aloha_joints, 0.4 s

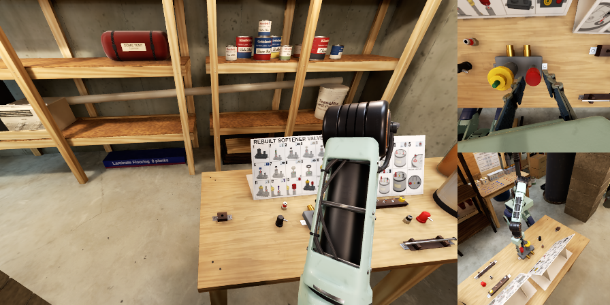R joints 22 44 -29 82 23 60 109, 469 -372 125, 0 0 -100, 28 -96 0, 47. Torso joints 300. Base. Camera 9 128 696, 83 -7 -56, -8 -100 0
[0.380, 0.772, -0.504, 1.423, 0.394, 1.049, 1.900, 0.34, 0.300, 0.000, 0.000, 0.000]

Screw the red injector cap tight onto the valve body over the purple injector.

[0.503, 0.745, -0.315, 1.409, 0.248, 1.030, 1.142, 0.34, 0.301, 0.000, 0.000, 0.000]
